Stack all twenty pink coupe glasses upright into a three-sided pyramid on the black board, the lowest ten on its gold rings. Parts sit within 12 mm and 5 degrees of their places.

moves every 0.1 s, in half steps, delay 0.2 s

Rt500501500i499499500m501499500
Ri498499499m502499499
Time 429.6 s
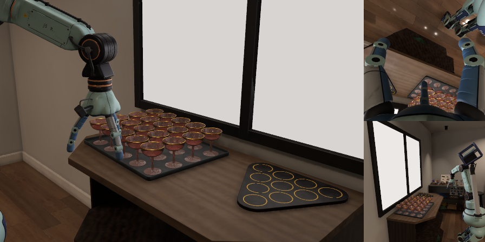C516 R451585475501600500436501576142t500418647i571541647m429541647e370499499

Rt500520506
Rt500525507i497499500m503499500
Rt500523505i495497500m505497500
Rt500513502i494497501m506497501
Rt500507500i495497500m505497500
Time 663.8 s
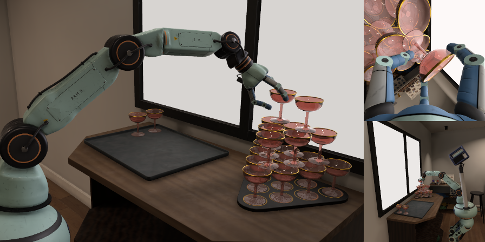C516 R584571553571570498570429496079t500468647i552528647m456525647e459530520

hold
hold
hold
Ri505503500m494504500
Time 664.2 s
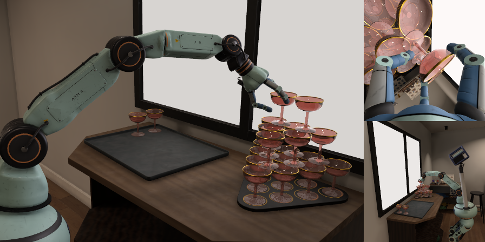C516 R584572553571570498570429496079t500468647i552528647m456525647e459530520

Ri506504499
Ri506504499m494503500
Ri505503499m494503499
Ri502502500m494503499
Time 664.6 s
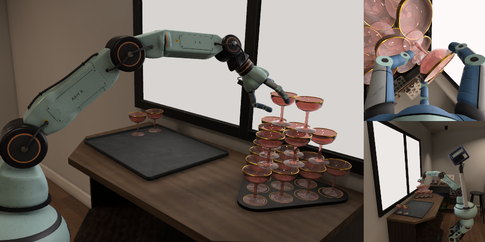C516 R584572553571570498570429496086t500468647i557531647m451528647e459530520

Rm494504499
Ri499501500
Rm497502500
Rm498501500
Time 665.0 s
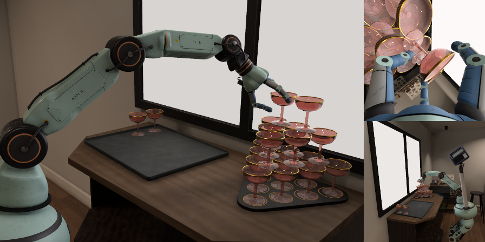C516 R584572553571570498570429496093t500468647i558533647m444532646e459530520

Rm498501500
Rm498501500
hold
R498500499
R485494500
R470484502
R455464503
R445448509
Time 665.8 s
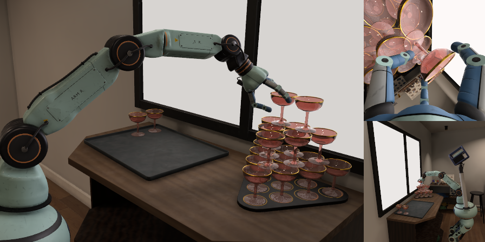C516 R582571554571570498570429496095t500468647i558533647m442533647e456527520

R435452523499498502500
R427472541499494502500
R421494556499492502500
R419508564499492502500
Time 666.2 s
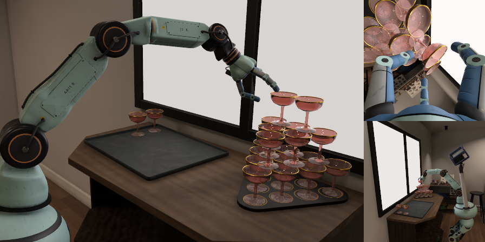C516 R569561557571570499570429497095t500468647i558533647m442533647e445517519

R418518566499490504500
R419524568499490504500
R422526567501490502500
R422528567501488502500
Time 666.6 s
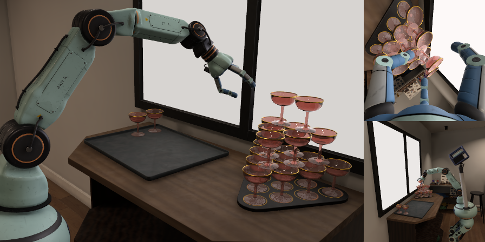C516 R551564571570571503571430503095t500468647i558533647m442533647e435511520

R420530566499488502500
R421532569499488502500
R421534569501488504500
R424532567501490504500
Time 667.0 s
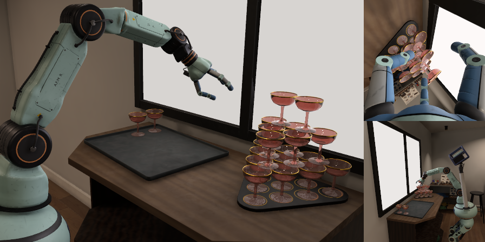C516 R533570586569571509571430509095t500468647i558533647m442533647e428508522

R423530565499490502500
R422530567499488502500
R422528567501488502500
R420528566499488502500
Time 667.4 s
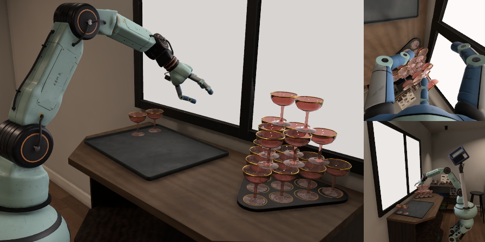C516 R514578603567573515571431515095t500468647i558533647m442533647e424508526

R418526566499488502500
R420526566501490502500
R419524564501490502500
R418524566499488502500
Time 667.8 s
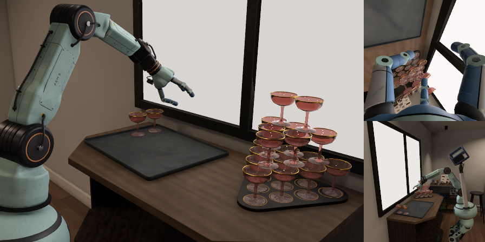C516 R498583616565573520570432521095t500468647i558533647m442533647e420510531

R416522565499488502500
R416520565499490502500
R416522565499490502500
R418522567499488502500
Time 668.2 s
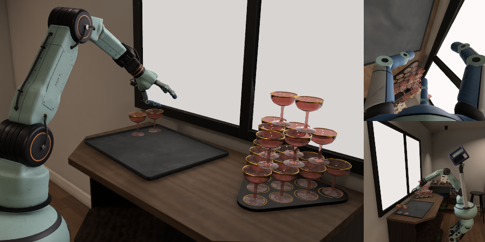C516 R480588631562574525569433527095t500468647i558533647m442533647e415513538

R419522568499488502500
R420526566501488502500
R420528566501488502500
R421530569499488502500
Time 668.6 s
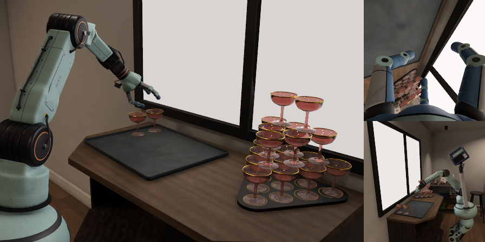C516 R459594647559575530567434533095t500468647i558533647m442533647e410518547

R427534570499488502500
R432540569499488502500
R440546568500490500500
R452548563502490501500
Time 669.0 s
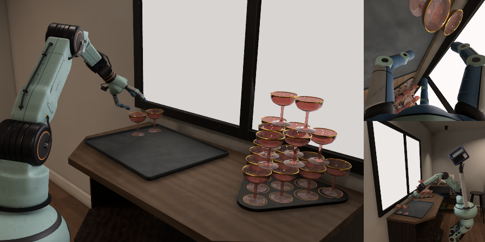C516 R443602663555576534565435540095t500468647i558533647m442533647e404528558

R473540548
R491532531502496501500
R500518515
R503506505500498500500
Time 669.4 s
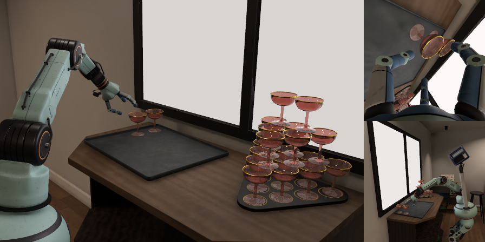C516 R436611674553576536564435542095t500468647i558533647m442533647e401539567

hold
hold
R500500500
hold
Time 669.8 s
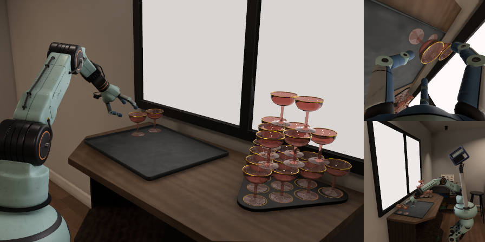C516 R436611674553576537563435543095t500468647i558533647m442533647e402540567

R500502500
R505510504
R511520505
R516536511
R523546515
R526548518
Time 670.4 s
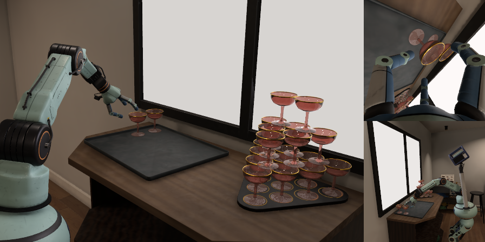C516 R438616676553576537563436543095t500468647i558533647m442533647e402543569

R526542518
R523530515
R517518511
R510510507
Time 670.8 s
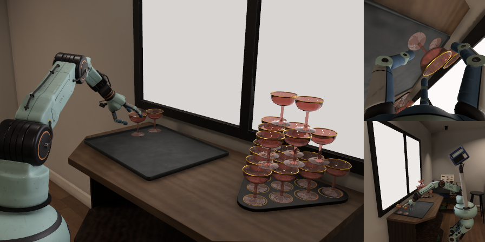C516 R444625679553577537563436543095t500468647i558533647m442533647e405552573

R505506504
hold
hold
hold
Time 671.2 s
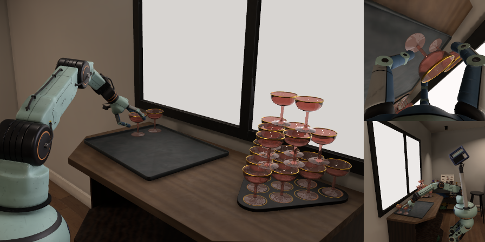C516 R445626680553576537563436543095t500468647i558533647m442533647e405554574

Ri494497501m506496501
hold
Ri494497501m506496501
Ri494496501m506497501
Ri495497500m506497500
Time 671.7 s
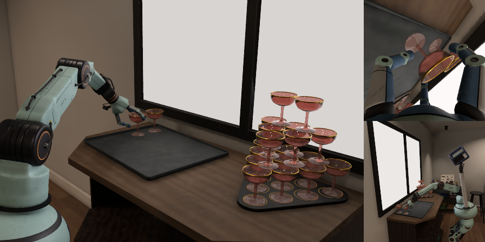C516 R445626680553576537563435543087t500468647i553531648m447530647e405554574

Ri495497500
Rm504498500
Ri496498500m506497500
Ri494498500
Ri493498500m507497500
hold
Ri492499500m507498500
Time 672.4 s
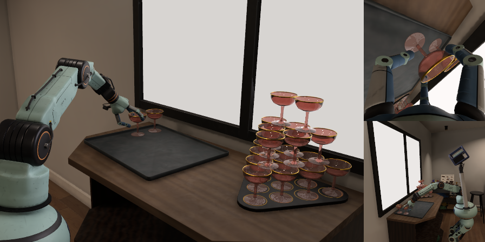C516 R445626680553576537563435543080t500468647i549527648m452527647e405554574

hold
R500494500
R500486500
R501470496
R503456490
R511444476
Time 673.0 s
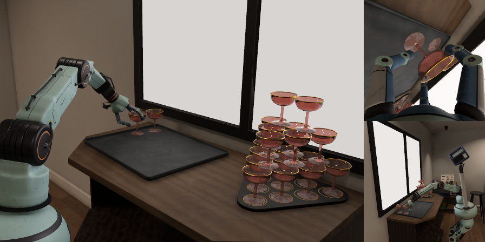C516 R446623680553576537563435543079t500468647i548527648m452526648e405552573

R523436463500498500500
R538434449
R550436436500498500500
R554442428500496500500
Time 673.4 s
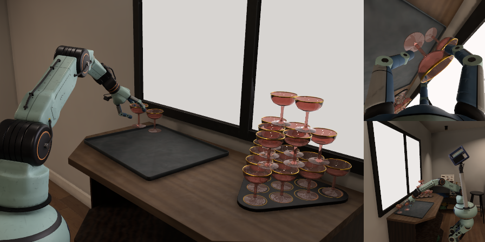C516 R452608671553576538563435543079t500468647i548527648m452526648e408539566

R558448423
R561452420
R562458418
R562462416
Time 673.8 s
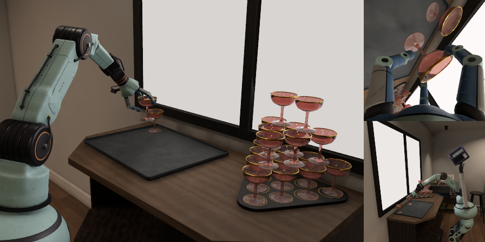C516 R463598656552576539562435544079t500468647i548527648m452526648e414522551

R563464414
R562468416
R562470416
R562470416
